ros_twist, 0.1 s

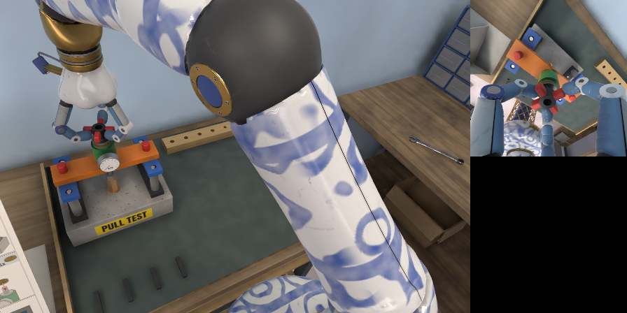R 558 209 1019, 0 0 -100, 17 -99 0, 35, tips 0 -23 131, 27 15 132, -20 9 130. Base. Camera 77 240 1453, 56 -40 -73, -47 -88 11

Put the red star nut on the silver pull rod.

twist: {linear: {x: 0.000, y: -0.005, z: -0.002}, angular: {x: -0.07, y: 0.03, z: -2.06}}
gripper: {position: 0.019}
thumb: {thumb_x: 0.000, thumb_y: 0.000, thumb_z: 0.000}
index: {index_x: 0.000, index_y: 0.000, index_z: 0.000}
middle: {middle_x: 0.000, middle_y: 0.000, middle_z: 0.000}
cmd_vel: {linear: {x: 0.000, y: 0.000}, angular: {z: 0.00}}
